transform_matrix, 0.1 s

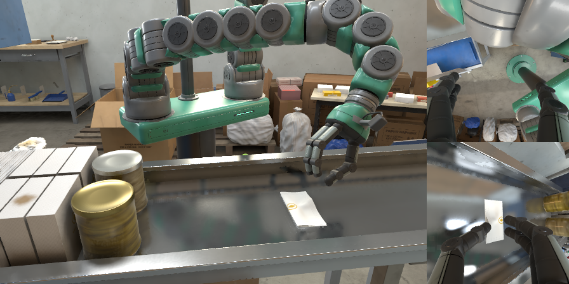R 737 -111 73, 8 -65 -75, -36 -72 59, 22, tips 0 -20 146, 12 19 146, -12 19 147. L 519 124 336, 0 0 -100, -67 -74 0, 126, tips 0 75 145, 12 -74 147, -12 -74 147. Camera 1075 -569 374, -78 48 -40, 53 85 -2
right matrix: 0.928 -0.364 0.075 0.737 -0.229 -0.720 -0.655 -0.111 0.292 0.591 -0.752 0.073; gripper: 0.022; thumb: 0.000 -0.020 0.146; index: 0.012 0.019 0.146; middle: -0.012 0.019 0.147
left matrix: 0.741 -0.672 -0.001 0.519 -0.672 -0.741 0.000 0.124 0.000 0.001 -1.000 0.336; gripper: 0.126; thumb: 0.000 0.075 0.145; index: 0.012 -0.074 0.147; middle: -0.012 -0.074 0.147

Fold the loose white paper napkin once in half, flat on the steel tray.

right matrix: 0.914 -0.394 0.103 0.733 -0.269 -0.774 -0.573 -0.105 0.305 0.496 -0.813 0.104; gripper: 0.052; thumb: 0.000 -0.037 0.146; index: 0.012 0.036 0.146; middle: -0.012 0.037 0.147
left matrix: 0.741 -0.672 0.000 0.519 -0.672 -0.741 0.000 0.124 0.000 0.000 -1.000 0.336
